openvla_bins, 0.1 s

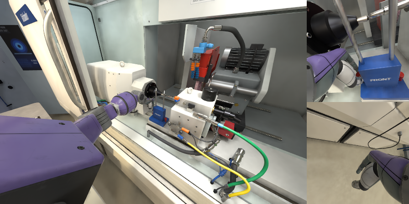R 330 838 195, -32 93 15, 90 25 34, 13, tips 14 27 125, 15 67 125, 6 43 74, -10 40 66. L -4 64 811, 26 83 50, -29 56 -78, 5, tips 15 -32 124, 16 -60 125, 6 -45 63, -11 -43 56. Base. Head 37 31. Camera 1456, 0 -85 -52

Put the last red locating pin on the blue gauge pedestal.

128 128 128 128 128 128 34 128 128 128 128 128 128 128 128 128 128 128 128 128 128 128 128 128 128 0 128 126 128 128 129 127 128 128 128 128 128 128 128 128 128 128 128
